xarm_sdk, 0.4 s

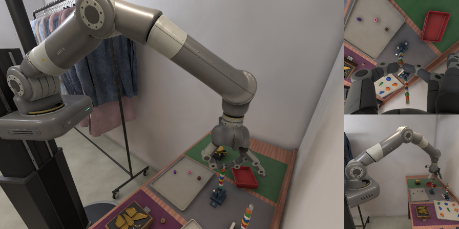R 740 -107 1034, 0 0 -100, 100 2 0, 9, tips 0 -19 157, 30 117 164, 0 13 159, -30 115 165. Base. Camera 588 -534 1431, -6 90 -42, 100 6 0
arm.set_servo_cartesian([739.6, -107.2, 1033.7, 179.9, -0.1, 91.0])
arm.set_gripper_position(49)
arm.move_thumb(0.0, -18.9, 157.4)
arm.move_index(30.3, 116.7, 163.6)
arm.move_middle(0.0, 13.2, 159.2)
arm.move_ring(-30.3, 115.0, 164.8)
base.move(0.0, 0.0, 0.0)

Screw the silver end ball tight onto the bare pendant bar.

arm.set_servo_cartesian([739.7, -107.2, 1033.6, 179.9, -0.1, 105.5])
arm.set_gripper_position(0)
arm.move_thumb(0.0, 0.1, 146.4)
arm.move_index(30.3, 108.0, 169.2)
arm.move_middle(0.0, -13.8, 140.2)
arm.move_ring(-30.3, 104.8, 170.8)
base.move(-0.2, 0.0, 0.0)
